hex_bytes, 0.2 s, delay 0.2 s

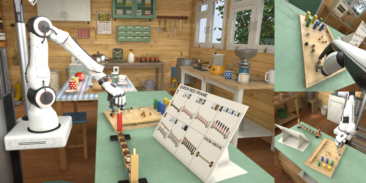R -130 452 1392, -1 100 0, 95 1 -31, 15, tips 22 41 177, 21 93 178, 9 62 105, -14 57 94, -30 56 85. Base. Camera 486, 0 23 97, 100 -1 0

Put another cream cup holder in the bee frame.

7F980180880280280EF787FB81C8017FB7E3801800800800800800800800800800800800800
